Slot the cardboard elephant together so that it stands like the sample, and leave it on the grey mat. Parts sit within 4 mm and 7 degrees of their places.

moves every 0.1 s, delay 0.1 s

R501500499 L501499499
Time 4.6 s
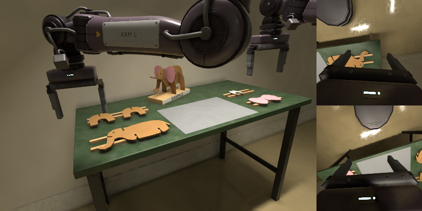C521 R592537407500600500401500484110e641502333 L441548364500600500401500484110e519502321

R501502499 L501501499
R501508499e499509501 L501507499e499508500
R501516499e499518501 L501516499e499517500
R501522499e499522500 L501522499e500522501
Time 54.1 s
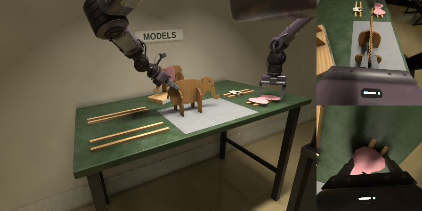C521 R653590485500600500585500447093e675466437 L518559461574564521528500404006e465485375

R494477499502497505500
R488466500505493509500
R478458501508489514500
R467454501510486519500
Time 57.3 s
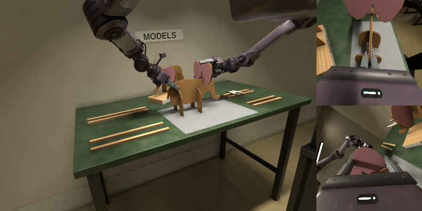C521 R547544482404501472485582555093e649487445 L518559461574564521528500404006e465485375

R500513498
R500512498
R500512499500500500500
R500513499
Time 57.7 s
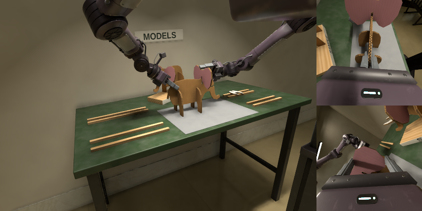C521 R547550482404501472485582555093e646491444 L518559461574564521528500404006e465485375

R500513499
R500512499
R501511498
R500509498
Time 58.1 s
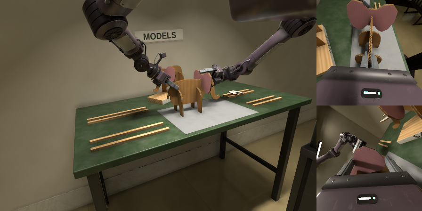C521 R547555482404501472485582555092e641495443 L518559461574564521528500404006e465485375

R500507499
R500505499
R500503498
R501501498
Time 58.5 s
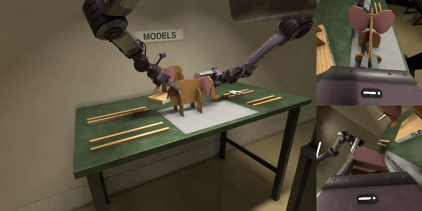C521 R547558482404501472485582555092e639497442 L518559461574564521528500404006e465485375

hold
hold
R500499499
hold
R500499499500500500516
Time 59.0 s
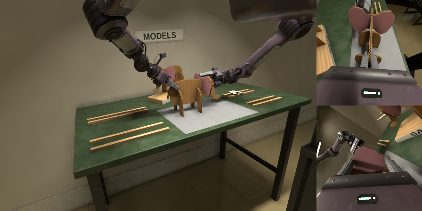C521 R547559482404501472485583554092e638497442 L518559461574564521528500404006e465485375

hold
hold
hold
hold
